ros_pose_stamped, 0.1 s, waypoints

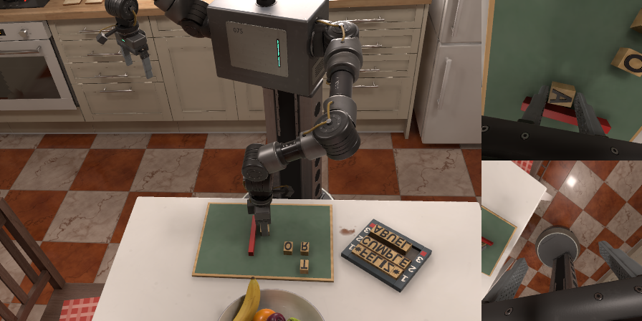R 371 -301 1192, 0 0 -100, -34 -94 0, 110. L 497 179 785, 0 0 -100, 88 47 0, 41. Camera 1389 721 1999, -62 -42 -66, -48 87 -10
right_pose: {position: {x: 0.3705, y: -0.3007, z: 1.1916}, orientation: {x: -0.985, y: 0.174, z: 0.001, w: 0.000}}
right_gripper: {position: 0.1100}
left_pose: {position: {x: 0.4974, y: 0.1788, z: 0.7852}, orientation: {x: -0.513, y: -0.859, z: 0.000, w: 0.001}}
left_gripper: {position: 0.0409}

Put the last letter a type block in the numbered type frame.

right_pose: {position: {x: 0.3707, y: -0.3008, z: 1.1911}, orientation: {x: -0.985, y: 0.174, z: 0.001, w: 0.000}}
left_pose: {position: {x: 0.4967, y: 0.1787, z: 0.7859}, orientation: {x: -0.513, y: -0.859, z: 0.000, w: 0.001}}
left_gripper: {position: 0.0309}
